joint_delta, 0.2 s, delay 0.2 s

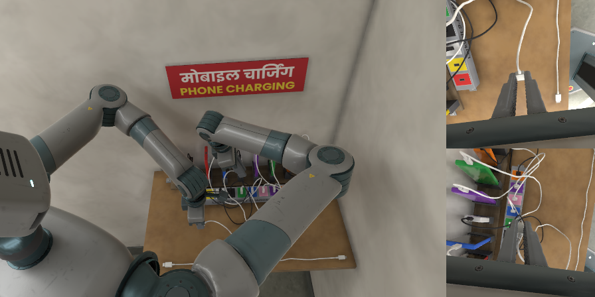R joints 84 27 -95 108 69 -98 -32, 599 -145 1075, 19 -26 -95, -91 -41 -7, 11. L joints 85 3 -113 112 74 -74 48, 421 -61 971, 4 4 -100, -91 -42 -5, 15. Torso joints 887. Base. Camera -13 -384 1962, 59 29 -76, 38 -92 -6

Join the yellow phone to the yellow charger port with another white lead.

R481421579417570559492489 L485595495546346594508485 T502
